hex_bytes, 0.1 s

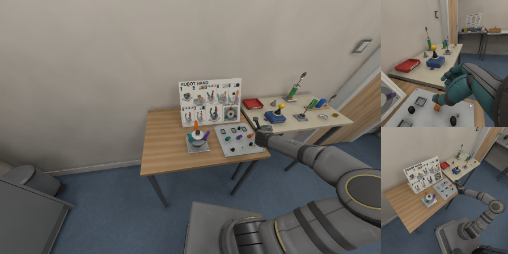R 380 514 494, -12 64 76, 99 1 15, 37, tips 13 15 105, 18 64 105, 4 64 105. Base. Head 9 46. Camera 635, 0 72 70, 100 0 0

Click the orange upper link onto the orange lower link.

7AB7FA8257CF83981D8B9800800800800800800800800800800800800800800
